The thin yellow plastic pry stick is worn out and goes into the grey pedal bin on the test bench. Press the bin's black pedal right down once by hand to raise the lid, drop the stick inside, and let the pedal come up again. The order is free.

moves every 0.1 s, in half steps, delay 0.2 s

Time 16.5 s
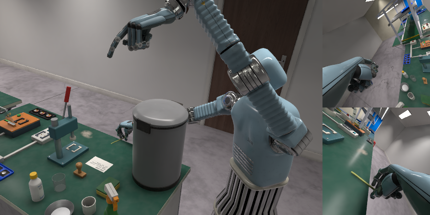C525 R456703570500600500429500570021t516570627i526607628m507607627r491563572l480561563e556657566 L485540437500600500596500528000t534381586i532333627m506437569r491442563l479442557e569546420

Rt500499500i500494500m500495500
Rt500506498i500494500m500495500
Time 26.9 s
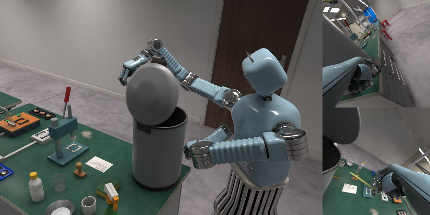C525 R467606547500600500419500441001t516580626i526596627m507598627r490564558l478562551e549610580 L553697515508600495598491485000t534381586i532332626m506437569r491442563l479442557e552637446

R558500428 Li502507504
R561500423
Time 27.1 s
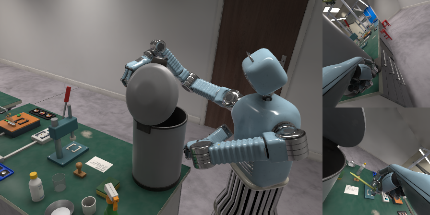C525 R472606542500600500419500441001t516580626i526596627m507598627r490564558l478562551e550611581 L553697515508600495598491485000t534381586i532332627m506437569r491442563l479442557e552637446

R561500422
R561500422 Li501507504
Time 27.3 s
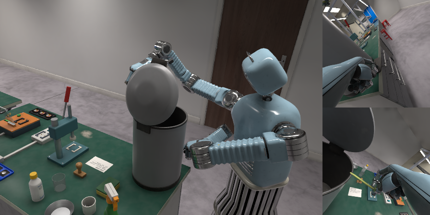C525 R479606533499600500419500441001t516580626i526596627m507598627r490564558l478562551e552613583 L553697515508600495598491485000t534381586i532332627m506437569r491442563l479442557e552637446

R563500423
R563498423
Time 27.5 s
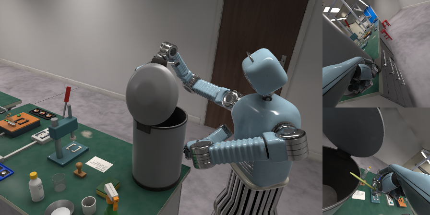C525 R486606524499600501419500441001t516580626i526596627m507598627r490564558l478562551e553613583 L553697515508600495598491485000t534381586i532333627m506437569r491442563l479442557e552637446

R561502423
R558510426
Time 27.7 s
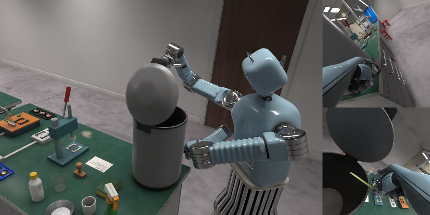C525 R493606516500600501419500441001t516580626i526596627m507598627r490564558l478562551e553612583 L553697515508600495598491485000t534381586i532333627m506437569r491442563l479442557e552637446

R547522441
R525536466 Li501507504
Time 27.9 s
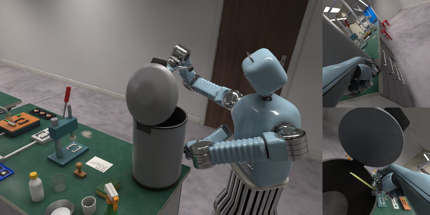C525 R500606507500600501419500441001t516580626i526596627m507598627r490564558l478562551e552610583 L553697515508600495598491485000t534381586i532333627m506437569r491442563l479442557e552637446

R509536486
hold
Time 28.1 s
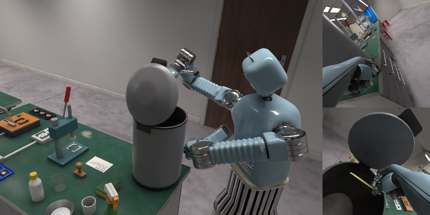C525 R505610501500600501419500441001t516580626i526596627m507598627r490564558l478562551e552609582 L553697515508600495598491485000t534381586i532333627m506437569r491442563l479442557e552637446

R500504500
hold
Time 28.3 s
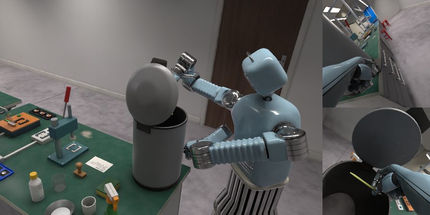C525 R506613500500600500419500441001t516580626i526596627m507598627r490564558l478562551e552611582 L553697515508600495598491485000t534381586i532333627m506437569r491442563l479442557e552637446

R498500500500500498500 Li501508504
hold
hold
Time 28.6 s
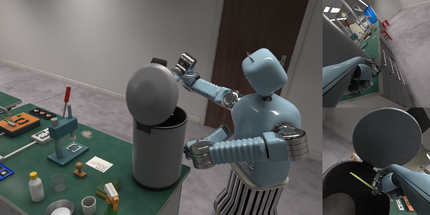C525 R506613500500600500419500441001t516580626i526596627m507598627r490564558l478562551e552611582 L553697515508600495598491485000t534381586i532333627m506437569r491442563l479442557e552637446

hold
hold
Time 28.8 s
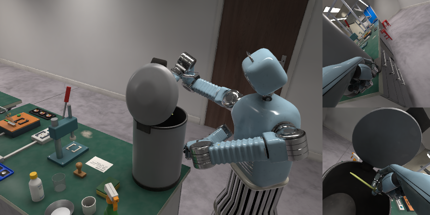C525 R506613500501600500419501441001t516580626i526596627m507598627r490564558l478562551e552611582 L553697515508600495598491485000t534381586i532333627m506437569r491442563l479442557e552637446

R496502501
hold
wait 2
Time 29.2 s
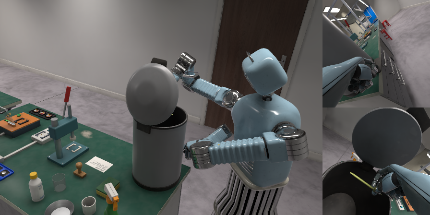C525 R506613500501600500419501441001t516580626i526596627m507598627r490564558l478562551e552611582 L553697515508600495598491485000t534381586i532333627m506437569r491442563l479442557e552637446

R498498502t501504499i499497500m500497499
Rt500501500i500499500m500499500
R498496500t500500499i500502500m500502500
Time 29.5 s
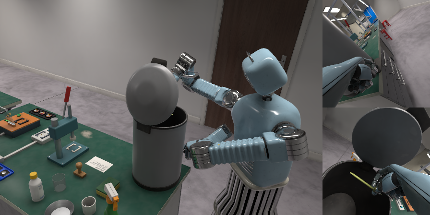C525 R506613500501600500419501441001t516580626i526596627m507598627r490564558l478562551e552611582 L553697515508600495598491485000t534381586i532333627m506437569r491442563l479442557e552637446

R498490500t500497499i500504499m500504500 Li500508505
R497472503t500493500i500511499m500509499r500500502l500500502
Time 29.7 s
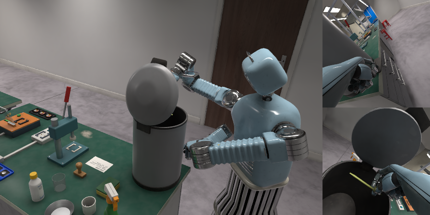C525 R505612501501600500419501441003t515578627i526597628m507598627r490564558l478562551e552611582 L553697515508600495598491485000t534381586i532333627m506437569r491442563l479442557e552637446

R490458512t500481502i500523499m500521499r500499506l501499505
R469460535t501485502i500518500m500517500r500499505l501499504
